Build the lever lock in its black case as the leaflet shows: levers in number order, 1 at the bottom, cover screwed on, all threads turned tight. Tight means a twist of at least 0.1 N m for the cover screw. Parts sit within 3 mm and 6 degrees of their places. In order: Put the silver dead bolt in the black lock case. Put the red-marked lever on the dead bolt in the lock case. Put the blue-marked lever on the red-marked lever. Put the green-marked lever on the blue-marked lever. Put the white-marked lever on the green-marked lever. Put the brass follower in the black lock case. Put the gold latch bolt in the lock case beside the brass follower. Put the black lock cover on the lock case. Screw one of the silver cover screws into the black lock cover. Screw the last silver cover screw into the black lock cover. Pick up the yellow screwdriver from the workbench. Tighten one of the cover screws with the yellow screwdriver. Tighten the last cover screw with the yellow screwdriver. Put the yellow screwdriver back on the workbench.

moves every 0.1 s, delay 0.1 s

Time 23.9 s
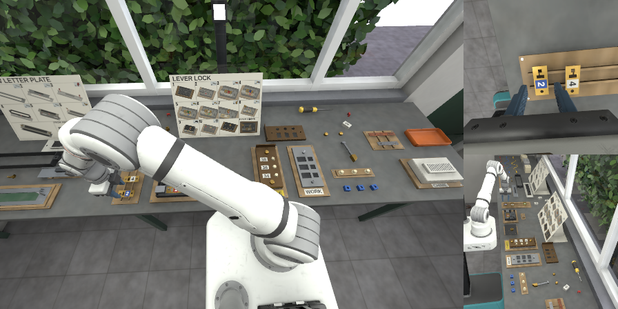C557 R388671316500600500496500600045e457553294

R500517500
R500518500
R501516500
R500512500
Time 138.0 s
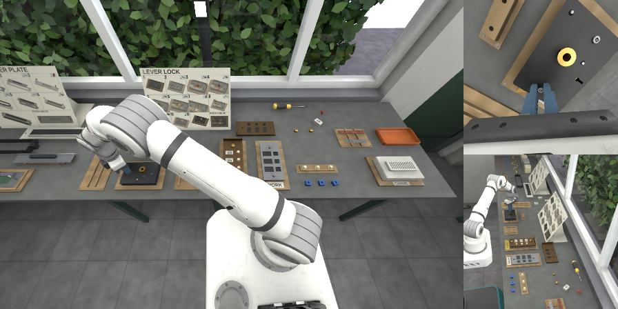C557 R386675340501600500557500418010e455563307

R500500499499559501500
R500500499500555500500
R500500499500535500500
hold
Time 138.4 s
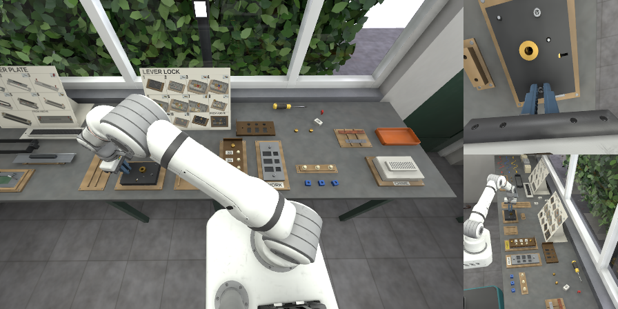C557 R386675340500600500479500402009e455563307

hold
R500500499500500500500
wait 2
R500500499500500500510
R500500499500500500508
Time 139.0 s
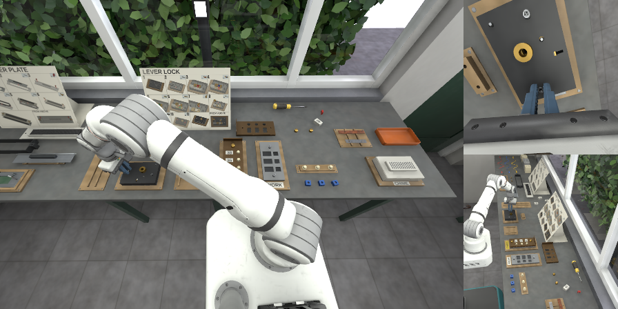C557 R386675340500600500477500403009e455563307

hold
hold
R500500501500495500500
R500500501500476500500
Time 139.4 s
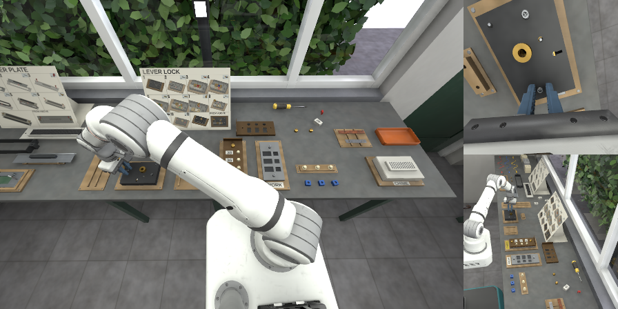C557 R386675340500600500477500403018e455563307

R500500500500456500500
R500500500500444500500
R500500500500442500500
R500500500500442500500
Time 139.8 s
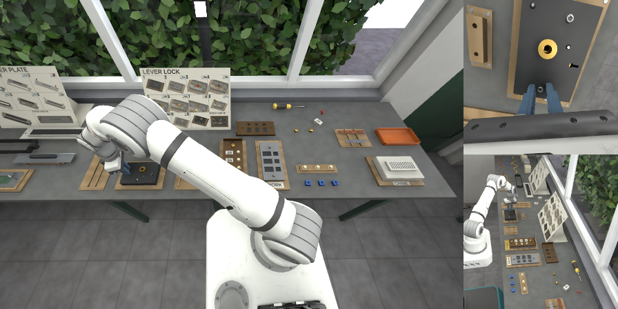C557 R386675340500600500539500408018e455563307

R500500500501442500500
R500500501501441500500
R500500500501441500500
R500500500500442500500
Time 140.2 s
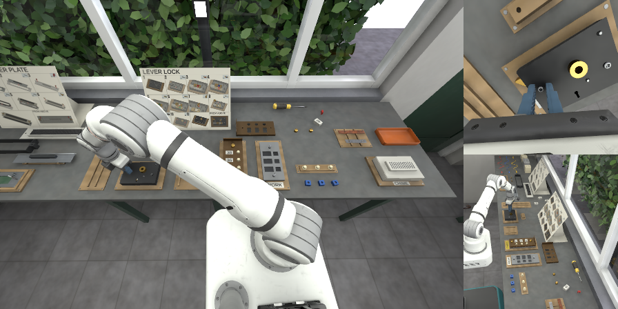C557 R386675340500600500597500477017e455563307

R500500500500442500500
R500500501500442500500
R500500501501442500500
R500500500501441500500
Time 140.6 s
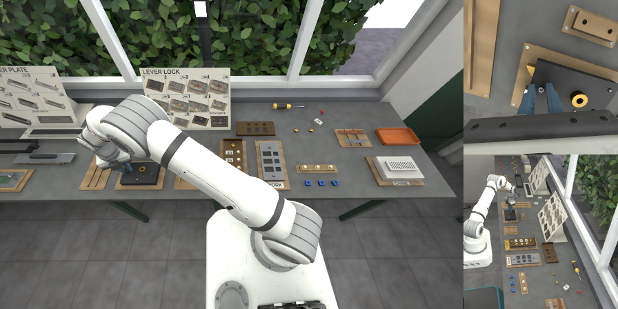C557 R386675340500600499588500547017e455563307

R500500500501441500500
R500500500500442500500
R500500500500442500500
R500500500501442500500
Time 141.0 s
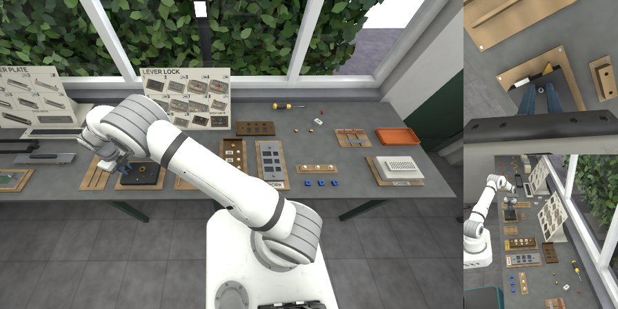C557 R386675340500600500524500597017e455563307

R500500500501441500500
R500500499501441500500
R500500500500442500500
R501500500500442500500
